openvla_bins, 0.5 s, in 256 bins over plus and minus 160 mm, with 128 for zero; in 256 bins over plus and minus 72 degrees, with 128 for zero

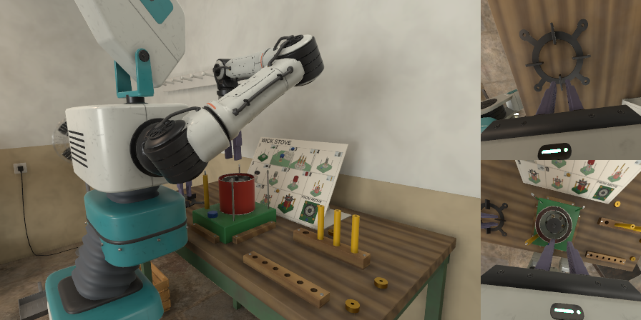R -23 -15 886, 7 97 23, 69 12 -71, 31. L -227 141 1156, 3 98 18, 76 -14 64, 24. Base. Camera 398, -3 -98 -18

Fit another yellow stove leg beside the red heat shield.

208 139 82 132 121 122 62 128 128 128 128 128 128 47 128 128 128
